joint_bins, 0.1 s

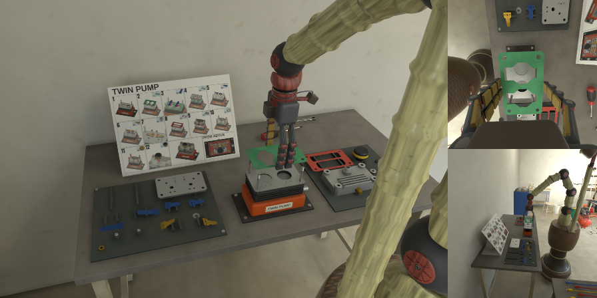R joints -17 0 28 104 1 49 -80, 490 147 993, 1 1 -100, 99 12 1, 95. Torso joints 175. Base. Camera -275 417 1582, 80 -12 -59, -15 -99 0

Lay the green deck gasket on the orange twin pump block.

128 128 129 129 128 127 128 175 128 128 128 128
